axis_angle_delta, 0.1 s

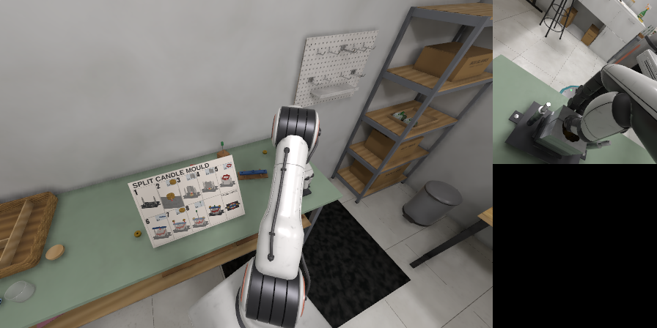R 346 -453 89, 0 -1 -100, -98 22 0, 1, tips 22 54 176, 34 76 178, 10 76 178, -15 61 80, -31 60 72. Base. Head -36 45. Camera 3 122 842, 57 -42 -70, -59 -81 1

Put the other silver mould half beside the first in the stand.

position: 0.0 0.0 -0.4; rotation: -0.21 -0.87 0.45 0.1; gripper: 0.0; thumb: 0.3 2.6 -1.0; index: -0.3 -1.3 -0.5; middle: -0.1 -1.2 -0.6; ring: 0.0 0.0 0.0; little: 0.1 0.0 0.0
base: 0.0 0.0 0.0
